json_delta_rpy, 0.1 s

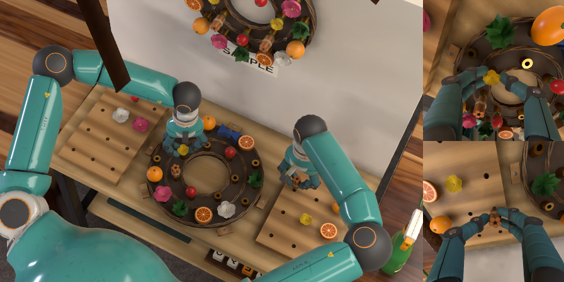R 538 -226 892, 0 0 -100, 17 99 0, 12, tips 0 -15 145, 12 14 146, -12 15 146. L 496 71 868, -1 3 -100, 50 -86 -3, 18, tips 0 17 145, 12 -17 146, -12 -19 146. Base. Camera -285 -397 2428, 46 23 -86, 47 -88 2

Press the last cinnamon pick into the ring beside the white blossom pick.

{"right": {"position": {"x": -3.0, "y": 4.6, "z": 17.8}, "rotation": {"roll": 0.3, "pitch": 0.0, "yaw": 0.0}, "grip": 0.00, "thumb": {"thumb_x": 0.0, "thumb_y": -1.2, "thumb_z": 0.6}, "index": {"index_x": 0.0, "index_y": 1.0, "index_z": 0.5}, "middle": {"middle_x": 0.0, "middle_y": 1.1, "middle_z": 0.1}}, "left": {"position": {"x": -0.1, "y": -0.2, "z": 11.0}, "grip": 0.19, "thumb": {"thumb_x": 0.0, "thumb_y": 1.1, "thumb_z": 0.2}, "index": {"index_x": 0.0, "index_y": -1.1, "index_z": 0.1}, "middle": {"middle_x": 0.0, "middle_y": -1.1, "middle_z": 0.0}}}
